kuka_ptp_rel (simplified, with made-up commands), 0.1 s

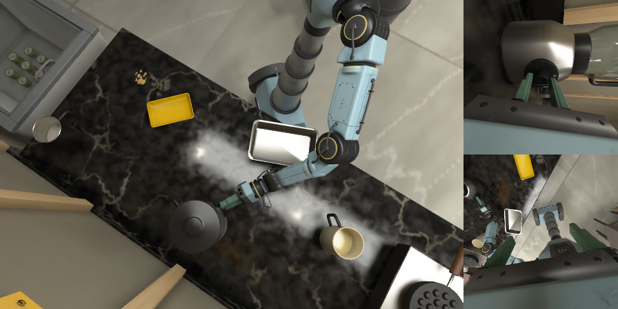R joints 148 -14 -111 38 -28 115 -125, 350 69 702, 0 0 -100, 0 -100 0, 110. L joints 38 62 -95 62 -69 -48 63, 493 590 86, 96 24 -16, 21 -24 95, 33. Torso joints 487. Camera 467 641 1199, -4 -21 -98, -98 21 -1

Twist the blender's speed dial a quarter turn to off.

R: PTP_REL {A1 0.00, A2 -0.04, A3 0.00, A4 -0.05, A5 0.00, A6 0.02, A7 0.00}
L: PTP_REL {A1 -0.11, A2 -0.47, A3 -0.07, A4 -0.98, A5 -0.91, A6 -0.52, A7 1.82}
L: GRIP(60.0)
